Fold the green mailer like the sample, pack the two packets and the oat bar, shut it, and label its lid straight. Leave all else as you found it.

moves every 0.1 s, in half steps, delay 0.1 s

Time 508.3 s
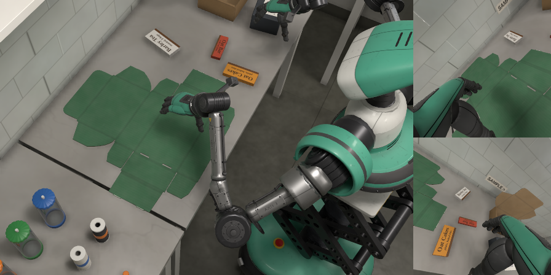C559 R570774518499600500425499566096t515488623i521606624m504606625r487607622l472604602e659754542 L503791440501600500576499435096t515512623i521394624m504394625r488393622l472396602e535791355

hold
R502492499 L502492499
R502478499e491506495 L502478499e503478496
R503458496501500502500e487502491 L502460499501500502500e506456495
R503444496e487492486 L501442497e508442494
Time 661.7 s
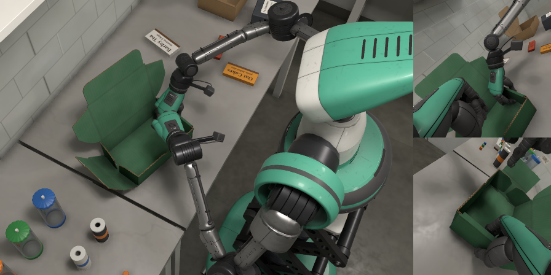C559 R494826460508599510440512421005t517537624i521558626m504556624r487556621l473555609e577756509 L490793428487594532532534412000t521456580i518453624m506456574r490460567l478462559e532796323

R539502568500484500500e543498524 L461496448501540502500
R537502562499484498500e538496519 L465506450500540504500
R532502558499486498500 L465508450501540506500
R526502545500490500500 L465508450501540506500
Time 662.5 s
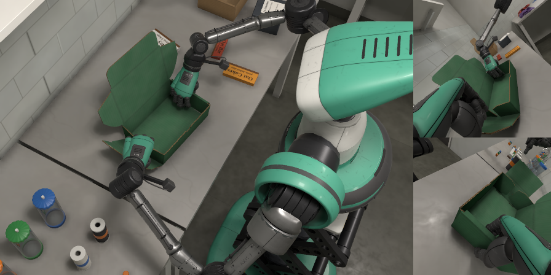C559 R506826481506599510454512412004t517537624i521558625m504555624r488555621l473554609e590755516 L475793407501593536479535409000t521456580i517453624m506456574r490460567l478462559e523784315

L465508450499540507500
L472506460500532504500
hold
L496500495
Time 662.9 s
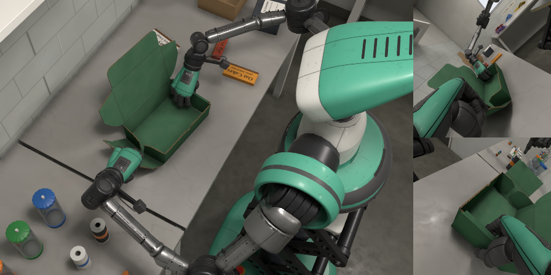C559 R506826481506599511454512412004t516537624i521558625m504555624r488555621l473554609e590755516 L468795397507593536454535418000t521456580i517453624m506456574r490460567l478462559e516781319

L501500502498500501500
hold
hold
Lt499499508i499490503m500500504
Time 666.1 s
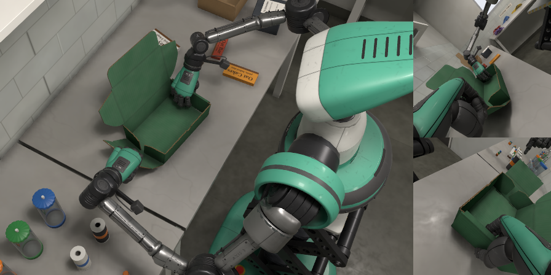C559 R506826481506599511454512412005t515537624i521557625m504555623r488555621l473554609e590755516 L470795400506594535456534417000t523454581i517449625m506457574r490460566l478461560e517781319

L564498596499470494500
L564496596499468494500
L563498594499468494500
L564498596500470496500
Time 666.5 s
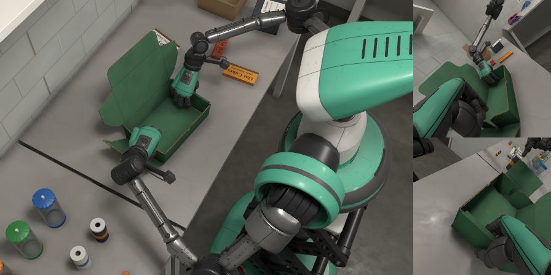C559 R506826481506599510454512412005t515537624i521557625m504555623r488555621l473554609e590755516 L482794418503594535475534410000t521456580i517453624m506457574r490460566l478461560e521786321

L564498596500470496500
L564496596500470496500e512532557
L563498594500468496500e515536568
L559506589500466496500
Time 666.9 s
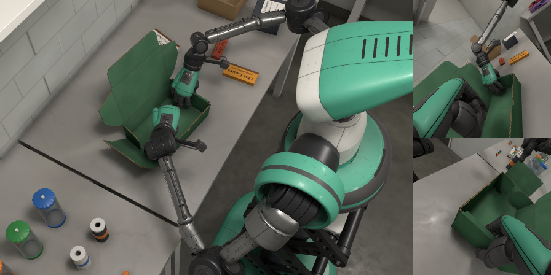C559 R506826481506599511454512412005t515537624i521557625m504555624r488555621l473554609e590755516 L495794437500594534495534406000t521456580i517453624m506457574r490460566l478461560e522791329

L556514584501464497500
L551518578502462499500
L549522574502460499500
L547524575500460500500
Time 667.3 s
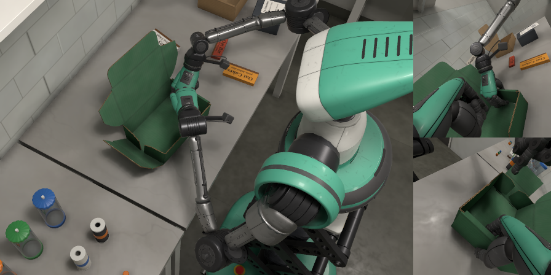C559 R506826481506599511453512412005t515537624i521557625m504555623r488555621l473554609e590755516 L506796454494594533518534408000t521456580i517453624m506457574r490460566l478461560e527799343

L546530571500462500500e548522572
L539542563501468502500e523508549
L528554549499476503500e501498524
L513540527e494496510
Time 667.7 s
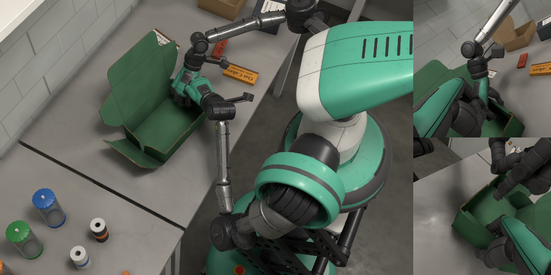C559 R506826481506599510453512412005t515537624i521557625m504555624r488555621l473554609e590755516 L515801468486594531541534415000t521456580i517453624m506457574r490460566l478461560e536803356

L504516509500496500500e496498502
hold
hold
L500500500
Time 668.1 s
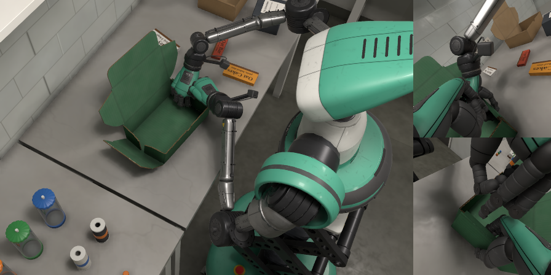C559 R506826481506599511453512412005t515537624i521557625m504555623r488555621l473554609e590755516 L517806471484594530545534417000t521456580i517453624m506457574r490460566l478461560e535803358

L502506504e496498500
L503512507e489496501
L503520507e487496495
L502524504e487496491
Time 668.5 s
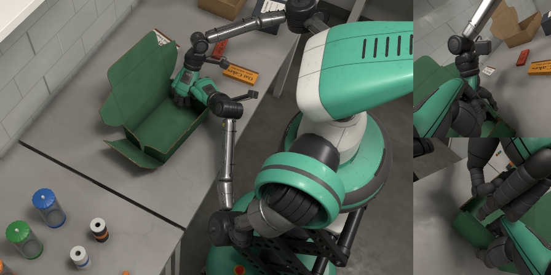C559 R506826481506599511453512412005t515537624i521557625m504555623r488555621l473554609e590755516 L517808472484594530545534417000t521456580i517453624m506457574r490460566l478461560e534802358

L500528500e494498487
Rt499510497i500494498m501496498 L499528498
Rt500503499i500498499m500499499 L499530498
Rt500499500i500501500m500501500r500501500l500501500 Li500498501
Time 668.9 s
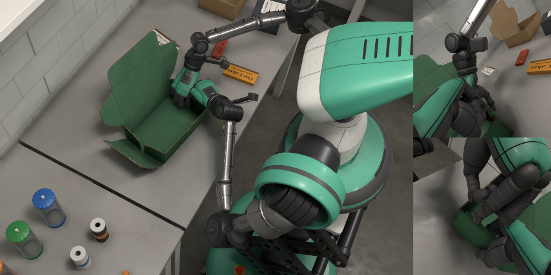C559 R506826481506599511453512412005t515536624i521558625m504555624r488555621l473554609e590755516 L518810472483593532544536418000t521456580i517453624m506457574r490460566l478461560e532802356

Rt500499500i500501500r500502500l500502500 Li500498501
Rt500499500i500502500m500502500r500503500l500503500
R499500503t500498500i500502500m500502500r500503500l500503500
hold
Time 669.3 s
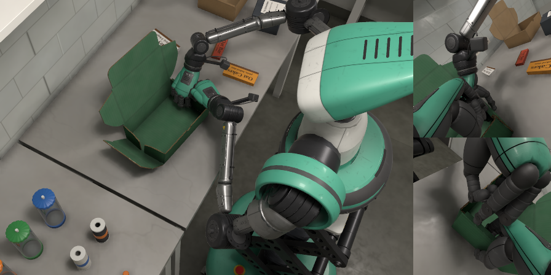C559 R506826481506599511454512412009t515534624i521560625m504557624r488557621l473556609e590755516 L518810472483593532544536418000t521456580i517452625m506457574r490460566l478461560e533802356

hold
hold
Ri500501500m500502501r500503500l500505500
hold
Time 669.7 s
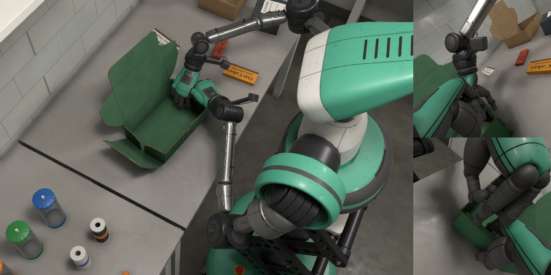C559 R506826481506599511454512412012t515533624i521561625m504559624r487559621l473558609e590755516 L518810472483593532544536418000t521456580i517452625m506457574r490460566l478461560e533802356

Rl500505500
Rt500499500r500501501l500503500
Rm500501500r500501501
hold
Rm500501501 Li500501500
L496520500
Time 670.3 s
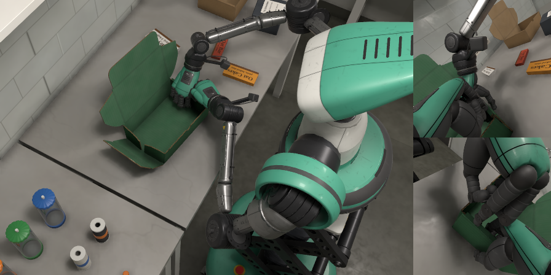C559 R506826481506599511454512412014t515532624i521562625m504561625r487562622l473564609e590755516 L518810472483593532544536418000t521456580i517451625m506457574r490460566l478461560e533802356

L497506499
L497498499
L497498499i500502499
L496498497i500502499
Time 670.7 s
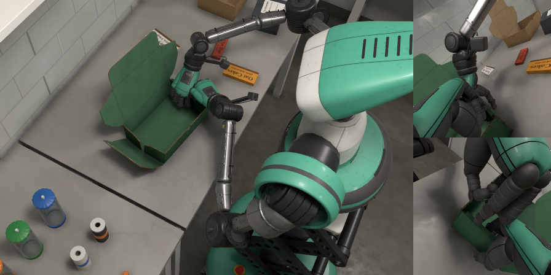C559 R506826481506599511454512412014t515532624i521562625m504562626r487562622l473564609e590755516 L517810472483594530545534417000t521456580i517451625m506457574r490460566l478461560e532802356

Li500503499
Li499499500
Ri501500500 Li499500500
Li499500500
Li500498501
